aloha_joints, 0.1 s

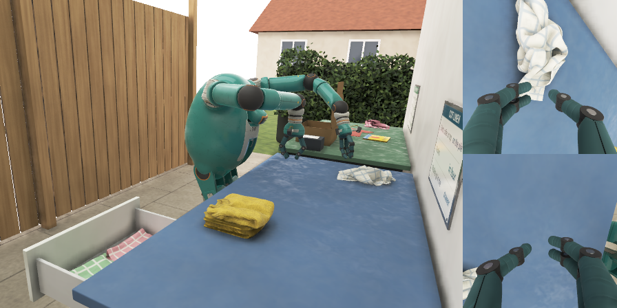R joints 85 63 -72 121 89 -85 -105, 385 -164 936, 0 0 -100, -100 -2 0, 26, tips 0 -22 146, 12 21 147, -12 21 147. L joints 105 42 -103 79 -78 39 -8, 610 41 927, 33 -33 -89, 36 -82 44, 27, tips 0 22 146, 12 -21 146, -12 -21 146. Torso joints 477. Base. Camera 695 -1500 1290, -40 88 -26, 91 42 4
[1.827, 0.741, -1.796, 1.380, -1.364, 0.689, -0.141, 0.21, 0.000, 0.022, 0.146, 0.012, -0.021, 0.146, -0.012, -0.021, 0.146, 1.486, 1.103, -1.262, 2.108, 1.558, -1.483, -1.839, 0.21, 0.000, -0.022, 0.146, 0.012, 0.021, 0.147, -0.012, 0.021, 0.147, 0.477, 0.000, 0.000, 0.000]

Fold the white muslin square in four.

[1.761, 0.675, -1.760, 1.281, -1.381, 0.624, -0.286, 0.22, 0.000, 0.023, 0.145, 0.012, -0.021, 0.146, -0.012, -0.022, 0.146, 1.486, 1.103, -1.262, 2.108, 1.558, -1.483, -1.839, 0.21, 0.000, -0.022, 0.146, 0.012, 0.022, 0.147, -0.012, 0.021, 0.147, 0.477, 0.000, 0.000, 0.000]
